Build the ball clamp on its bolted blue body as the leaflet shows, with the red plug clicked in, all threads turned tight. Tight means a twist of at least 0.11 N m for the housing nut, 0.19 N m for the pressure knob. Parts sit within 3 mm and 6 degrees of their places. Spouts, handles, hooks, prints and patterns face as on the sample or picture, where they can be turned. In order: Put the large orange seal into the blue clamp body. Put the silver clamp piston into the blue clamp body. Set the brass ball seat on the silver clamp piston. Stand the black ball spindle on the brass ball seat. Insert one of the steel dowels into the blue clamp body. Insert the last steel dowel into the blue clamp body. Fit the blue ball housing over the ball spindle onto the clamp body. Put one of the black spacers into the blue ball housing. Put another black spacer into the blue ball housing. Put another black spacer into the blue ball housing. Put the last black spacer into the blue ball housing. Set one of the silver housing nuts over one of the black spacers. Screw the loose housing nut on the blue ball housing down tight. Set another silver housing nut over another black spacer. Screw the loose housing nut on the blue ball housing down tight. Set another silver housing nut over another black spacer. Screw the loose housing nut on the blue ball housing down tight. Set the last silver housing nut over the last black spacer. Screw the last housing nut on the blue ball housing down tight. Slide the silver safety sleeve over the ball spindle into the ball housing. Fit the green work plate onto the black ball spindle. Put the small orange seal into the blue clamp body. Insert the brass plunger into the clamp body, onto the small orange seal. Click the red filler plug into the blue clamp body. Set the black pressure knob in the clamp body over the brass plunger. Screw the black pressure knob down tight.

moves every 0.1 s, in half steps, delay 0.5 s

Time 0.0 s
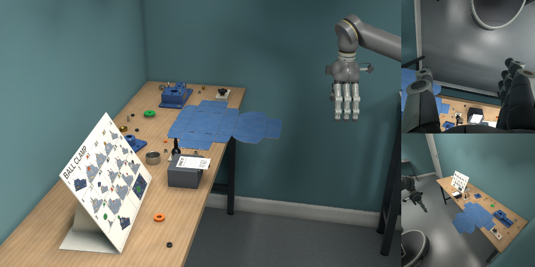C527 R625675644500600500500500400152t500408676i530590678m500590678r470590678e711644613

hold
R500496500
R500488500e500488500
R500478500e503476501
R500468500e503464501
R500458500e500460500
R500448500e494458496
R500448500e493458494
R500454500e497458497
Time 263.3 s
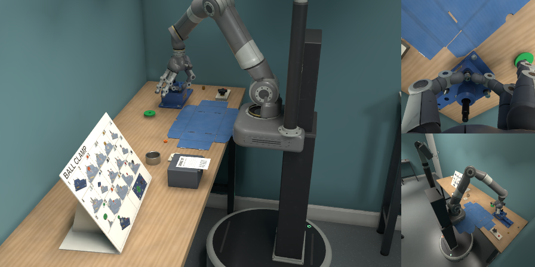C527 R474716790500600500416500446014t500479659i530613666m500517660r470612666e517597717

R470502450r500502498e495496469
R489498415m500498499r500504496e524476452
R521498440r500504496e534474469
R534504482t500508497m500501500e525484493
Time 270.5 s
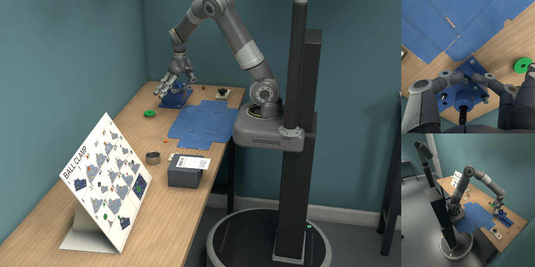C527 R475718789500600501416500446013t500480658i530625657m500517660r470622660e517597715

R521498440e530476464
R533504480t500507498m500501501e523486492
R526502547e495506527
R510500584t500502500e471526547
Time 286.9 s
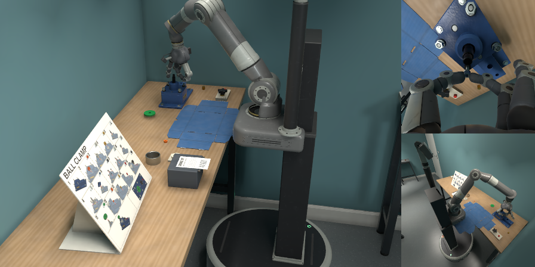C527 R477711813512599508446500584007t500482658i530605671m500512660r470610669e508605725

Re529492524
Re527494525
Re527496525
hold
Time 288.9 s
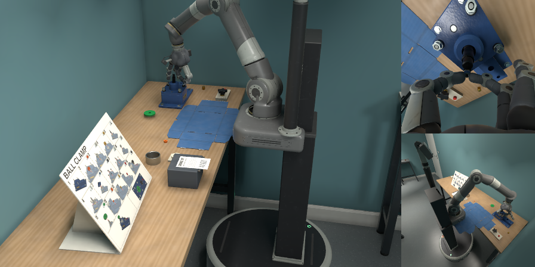C527 R477714813512599508446500584006t500482658i530605671m500511660r470610669e523601739

R499504498
R499506498t500502499m500497498r500503498
Rt500501500m500499500r500501499
Rt500499500m500501500r500501500
R500502500t500497500m500502500r500499501
R499500498498500501500t500496500m500504500
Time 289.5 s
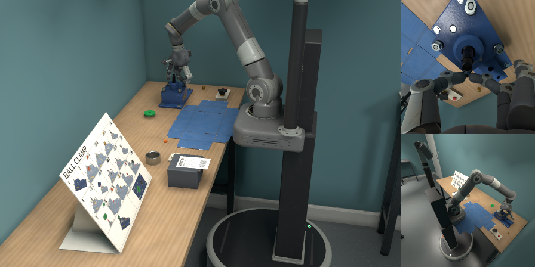C527 R477715813512599508446500584006t500482658i530605671m500511660r470610669e523601739

R497502497491500513500
R493504494487500524500t500499500i500502499m500504500r500502499
R497502497491500518500t500501500i500511493r500508494
R497500497i500515490r500508494
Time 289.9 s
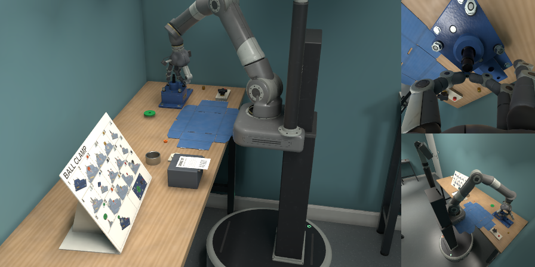C527 R476715813512599508446500584006t500482658i530605671m500512660r470611668e523601739

R487504491498500501500i500514489r500510492
R487506486i500510492r500509492
R530504488r500505495
R572502498i500505496r500505496
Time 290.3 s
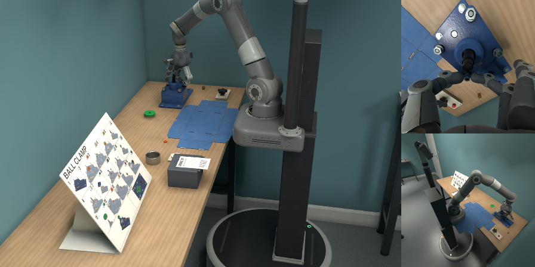C527 R475716812501600501446500584013t500479658i530606671m500516660r470611668e526600741

R559498523
R525506544i500502498m500488496
R453502533m500489496r500505496
R416500508m500497499
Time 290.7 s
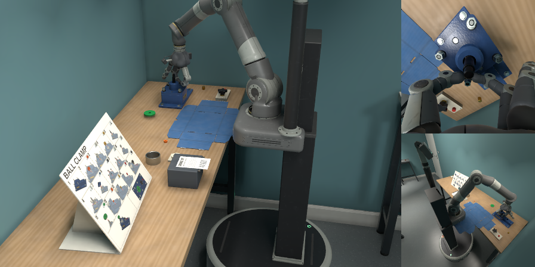C527 R474717810501600500446500584013t500480658i530620661m500517660r470620662e526600741

R443500478t500501500
R467504452t500507499m500501501
R515506456t500510498m500501501
R578502488t500505499
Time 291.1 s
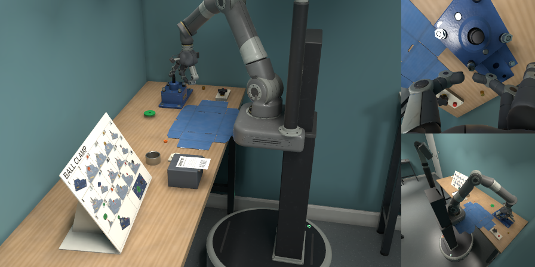C527 R481717815500600500446500584014t500480658i530624658m500518660r470622660e530599742

R565496525t500501499
R530502552m500493497
R467504539t500499500m500487495
R422500512m500496498
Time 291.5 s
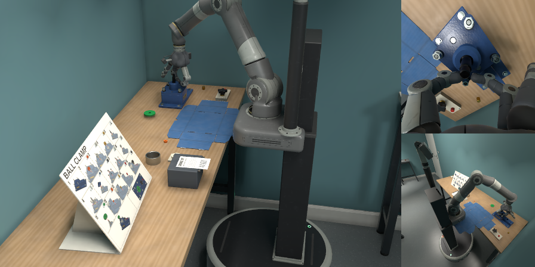C527 R473717809500600500445500584014t500479659i530625657m500516660r470625657e526601742

R440500475m500499500
R465504448t500506499
R507504448t500508498
R570502485t500505499
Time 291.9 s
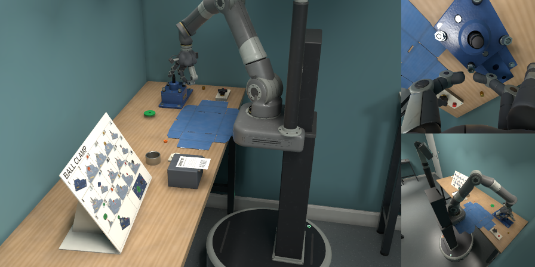C527 R481717815500600500446500584014t500481658i530625657m500519661r470625657e529599742

R565496525t500502499
R531502554
R473506541t500499500m500487495
R424500511m500495498
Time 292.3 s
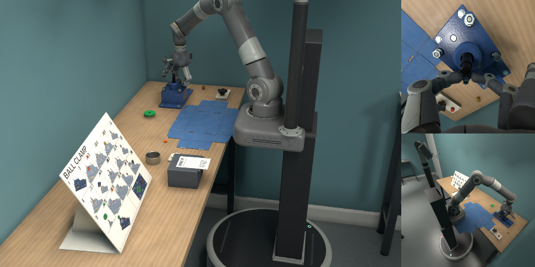C527 R473717810500600500445500584014t500478659i530625657m500516660r470625657e526601742

R440500475m500499499
R462502447t500505499m500501500
R504502443t500506499
R554502475t500506500
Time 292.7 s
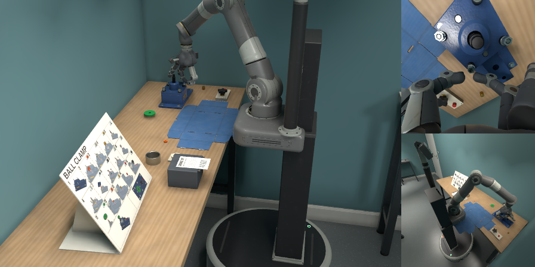C527 R481717815500600500446500584014t500482657i530625657m500519661r470625657e529600742

R559500523t500502500
R535502557
R493504562t500499500m500494498
R465498549502508499500
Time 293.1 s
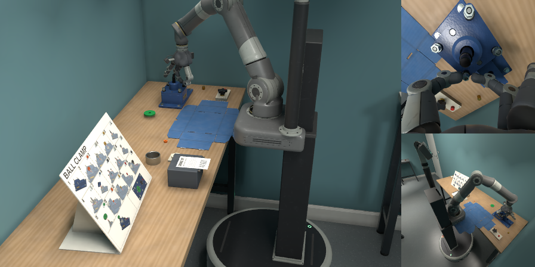C527 R474717810499600500445500584015t500478658i530625657m500516660r470625657e526601742

R462500498
R482502466503500501500t500509497m500501501
R540502468t500510496
R579498485t500504498
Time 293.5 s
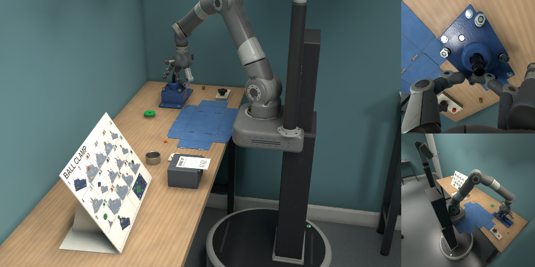C527 R475717810500600499443500582011t500482658i530625657m500516659r470625657e528599741

R555498519t500501500
R515506537m500488496
R450502530m500492497
R418500509t500499500m500498499
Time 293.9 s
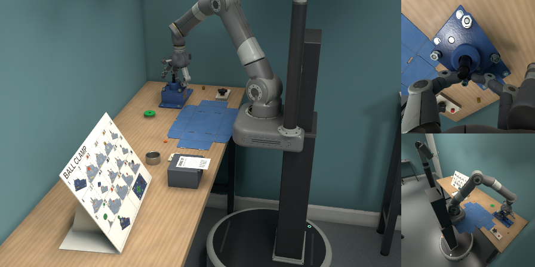C527 R474718810500600500446500584014t500479658i530625657m500516660r470625657e525601742

R442500479
R476502463t500509497
R546502472t500507497
R586496491t500502499
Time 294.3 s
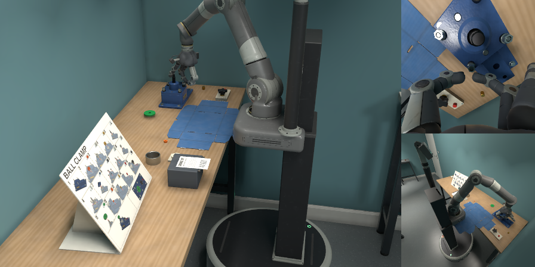C527 R481717815500600500446500584013t500482658i530625657m500518661r470625657e529599742

R558498522
R518506538m500489496
R452502529m500492497e475526531
R418500509m500498499
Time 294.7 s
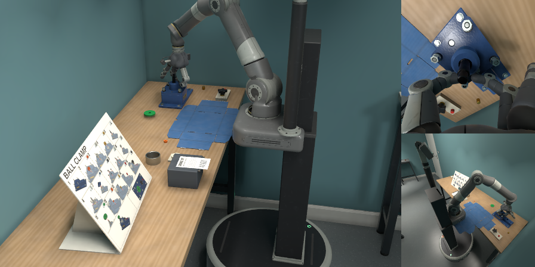C527 R473718810500600500446500584013t500480658i530625657m500517660r470625657e524601741

R440500479
R476502463t500509497
R546502470t500507497
R585498489t500503499
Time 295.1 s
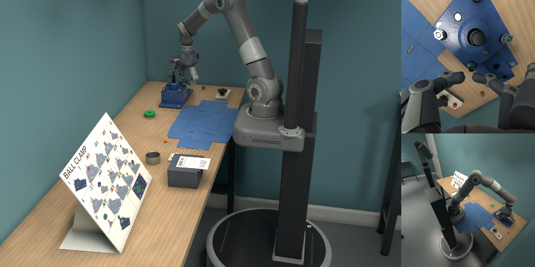C527 R481717815500600500446500584013t500481657i530625657m500518660r470625657e529599742

R558500522t500501500
R518506540m500488496
R452502531t500499500m500492497
R416500508m500498499
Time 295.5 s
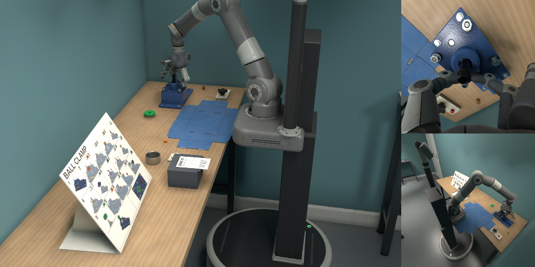C527 R473718810500600500446500584013t500480658i530625657m500516660r470625657e525601742

R438500476
R465502459t500509498m500501501
R500502471t500508498
Rt500503499
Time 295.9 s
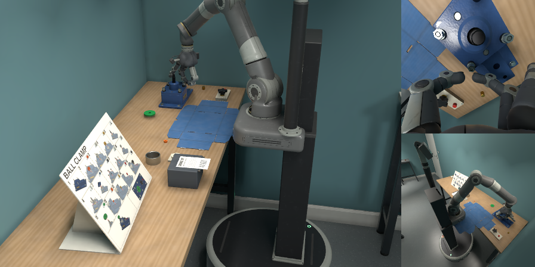C527 R481718815500600500446500584013t500481657i530625657m500517660r470625657e529599742

hold
hold
Rt500499500
R508500498
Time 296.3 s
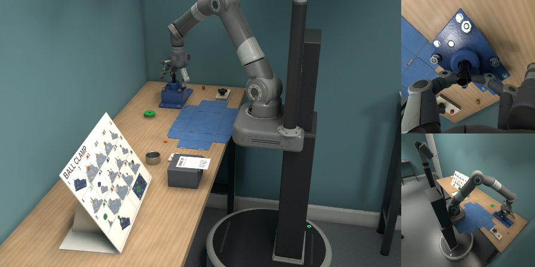C527 R471718810500600500446500584014t500479658i530625657m500516660r470625657e525602742

R546500499
R579498503
R557498522
R520506539m500489496
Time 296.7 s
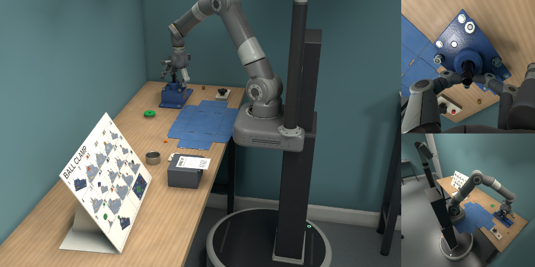C527 R472718809500600500446500584012t500481658i530625657m500517660r470625657e525601741

R450502530m500492497
R416500508m500498499
R439500478
R478500462t500509497
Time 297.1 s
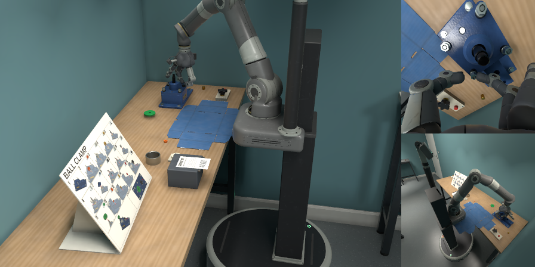C527 R481717811500600501446499584023t500481658i530625657m500527664r470625657e529598739

R546502472t500507497
R584498490t500503499
R558500522t500501500
R518504538m500489496
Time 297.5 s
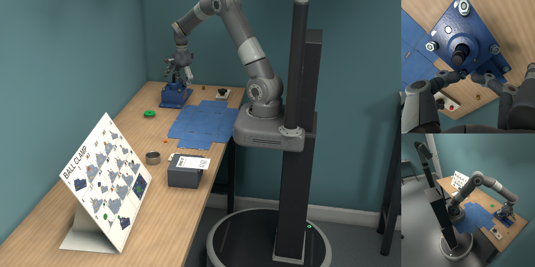C527 R473717814500600499446501584020t500473661i530625657m500516660r470625657e525602744

R450500530m500492497
R416500508m500498499
R442502479t500501500
R465504452m500501501
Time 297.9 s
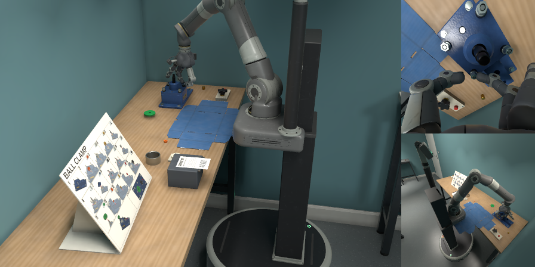C527 R481717811500600501446499584022t500481657i530625657m500527663r470625657e529598739

R510504451t500509498
R574504488t500505499
R565496525t500502499
R530502552t500499500m500493497
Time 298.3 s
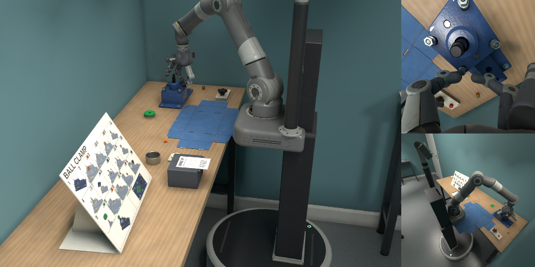C527 R477717816501600500446500584019t500474659i530625657m500516659r470625657e525602744

R466504536t500499500m500488495
R423500509m500496498
R450500477m500499500
R474502455t500506499
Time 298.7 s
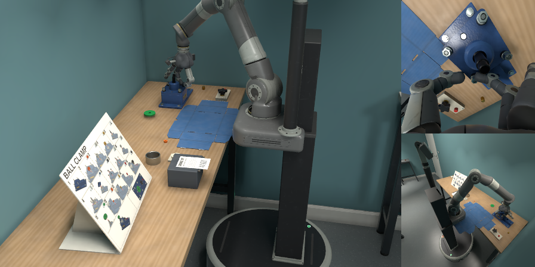C527 R479717809499600501444499583023t500482658i530625657m500528664r470625657e528598739

R489500461t500507499
R512498492
R520498510t500501500
R512498508
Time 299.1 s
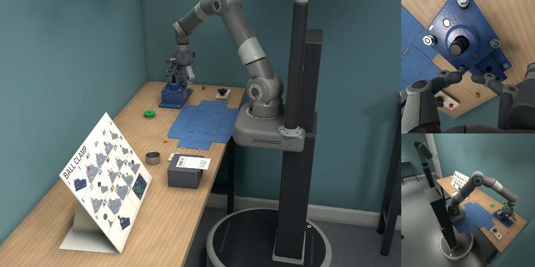C527 R477717817501600500446500584018t500475659i530625657m500516660r470625657e525602744

R503500501
R503500503
hold
R499500498
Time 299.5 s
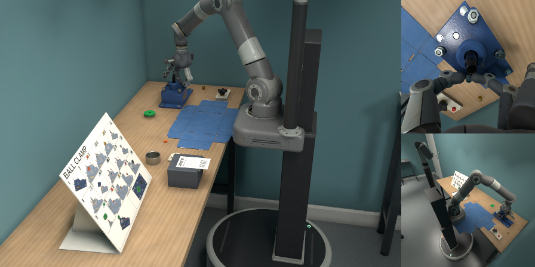C527 R476717811500600500446500584012t500482658i530625657m500517660r470625657e526600741

hold
hold
R500500500506498504500t500499500m500500499
R499500503513496509500
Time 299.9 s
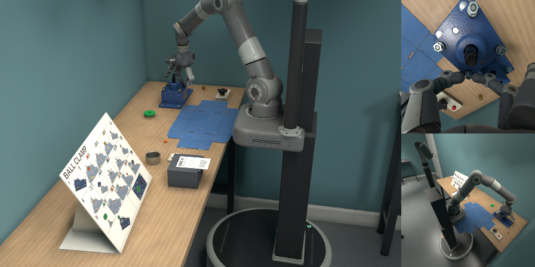C527 R477717812500600500446500584013t500481658i530625657m500517660r470625657e527600741

R499500503513496509500m500501500
R499500503512498508500
hold
hold
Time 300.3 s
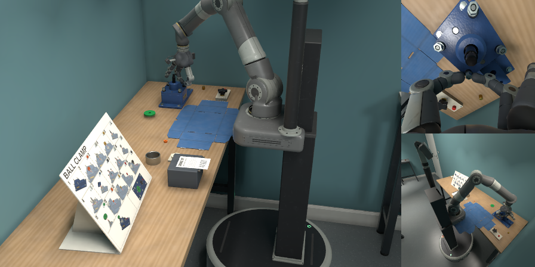C527 R477717812500600501446499584013t500481658i530625657m500517660r470625657e527600741

hold
Rt500505500m500495500
Rt500501500
Rm500495500
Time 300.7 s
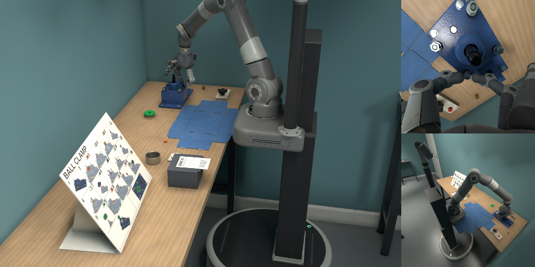C527 R477717813493599510444488582014t500480658i530625657m500518660r470625657e530597738

Rt500501499m500499500
Rt500509495i500496503m500489493r500497503
Rt500516490i500493506m500479485r500493506
R500500500t500521486i500493506m500471479r500493506
Ri500492506m500473481r500492506
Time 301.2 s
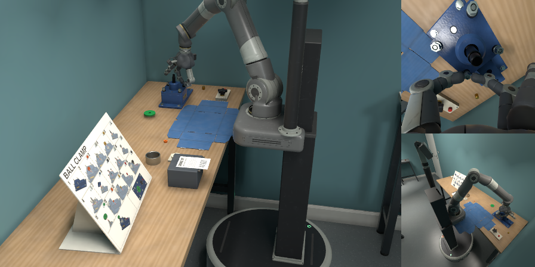C527 R477717813493599510444488582011t500481659i530625657m500515660r470625657e530597737

Rt500522486i500492506m500472481r500492506
Ri500492506r500492506
Ri500492505r500492505
Ri500492505r500492505
Ri500492505r500492505
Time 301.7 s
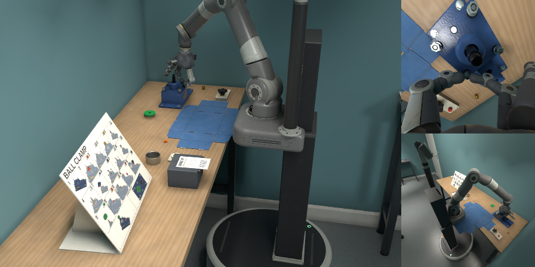C527 R477717813494599510444488582008t500481658i530619661m500513658r470620661e530597737

R498502501501506502500i500492505r500492505
R498502501501518502500i500492504r500493504
R499502503500530500500
R499502503502538499500
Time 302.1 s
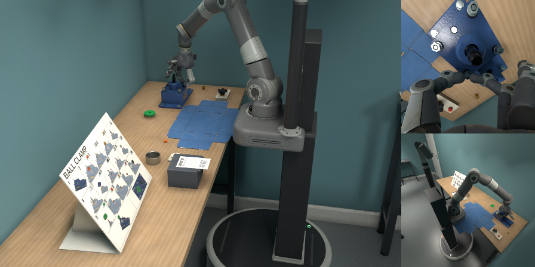C527 R477717813494599510444489582008t500482659i530610668m500513659r470611668e530597737

R501502502502542499500t500521485i500496501m500472481r500498501
R501502502501544502500
R501502502501544502500
R501502502502542499500
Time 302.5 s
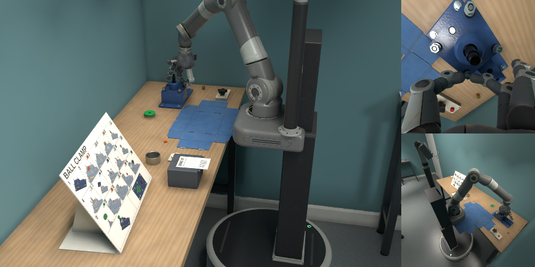C527 R477717813494599510450488586008t500482659i530601674m500513659r470601674e530597737

R501502502502532499500
R501502502500518500500
hold
R500502500502502499500
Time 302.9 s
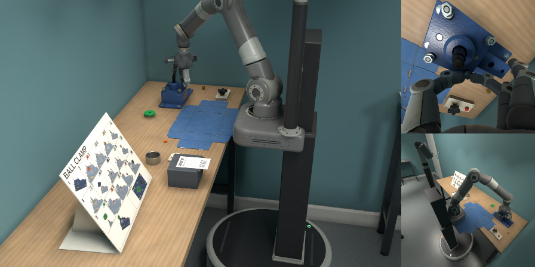C527 R477717813497599511478489597008t500482659i530595676m500513659r470599675e527597735

hold
hold
R501500502t500517489m500478487r500499500
Rt500506497m500492497
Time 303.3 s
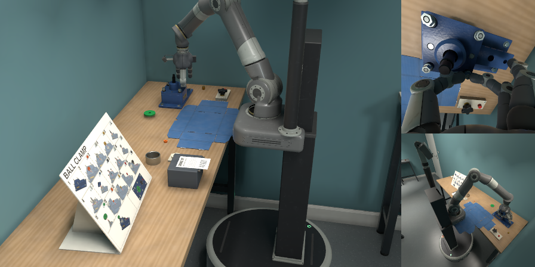C527 R477717813500599511501489599008t500482659i530594676m500513659r470598675e524598734

Rt500499500m500501500r500501500
Rt500498500m500502500r500501500
R500500500t500497499m500503500
hold
R500500500500498500500i500502499m500502500r500501499
R499500498498486501500t500500499i500513494r500511494
